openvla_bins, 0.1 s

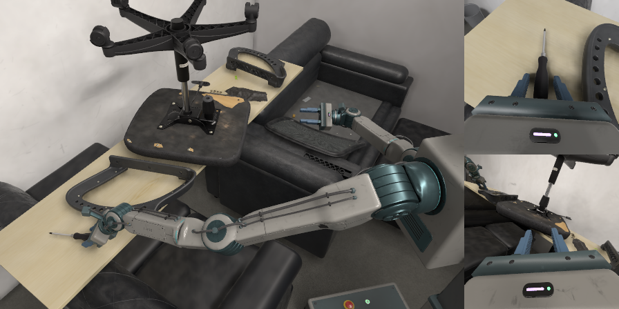R 304 -167 1527, -100 -5 3, 6 -95 32, 40. L -486 281 1210, -70 43 57, 16 -69 71, 50. Camera 1865, 0 -72 -70

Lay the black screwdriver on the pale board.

128 128 128 128 128 128 93 128 128 128 128 128 128 116
